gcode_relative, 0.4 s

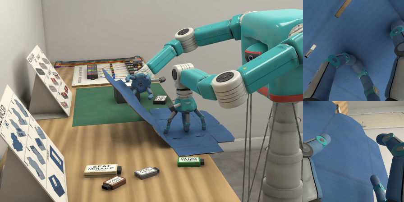R 570 -83 940, 20 98 -6, 74 -12 66, 96, tips 0 -55 123, 54 0 123, 0 54 123, -56 0 123. L 414 81 812, -2 1 -100, 100 3 -2, 126, tips 0 77 120, 4 0 120, 0 -66 123, -5 0 120. Base. Camera 713 1724 1372, -10 -96 -26, -99 12 -4

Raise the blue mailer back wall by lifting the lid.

T1 G91 G1 X-58.9 Y-5.1 Z17.3 A-8.0 B-21.3 C11.2 S96.1
T1 M100 (ring) 0.5 0.0 1.3
T2 G91 G1 X0.0 Y0.0 Z0.0 A0.0 B0.0 C0.0 S100.0
T2 M100 (thumb) 0.0 -10.2 3.1
T2 M100 (index) -6.9 0.0 -1.8
T2 M100 (middle) 0.0 -0.3 1.6
T2 M100 (ring) 5.1 0.0 -0.2
